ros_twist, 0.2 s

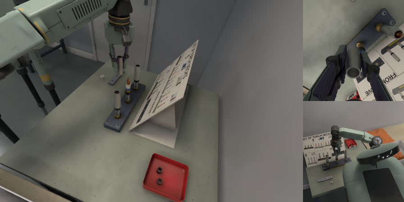R 589 196 206, -1 0 -100, 58 82 -1, 24. Base. Camera 899 -192 526, -26 65 -71, 86 49 14

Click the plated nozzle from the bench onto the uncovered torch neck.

twist: {linear: {x: 0.108, y: 0.001, z: 0.062}, angular: {x: 0.01, y: -0.03, z: -0.13}}
gripper: {position: 0.001}
cmd_vel: {linear: {x: 0.000, y: 0.000}, angular: {z: 0.00}}
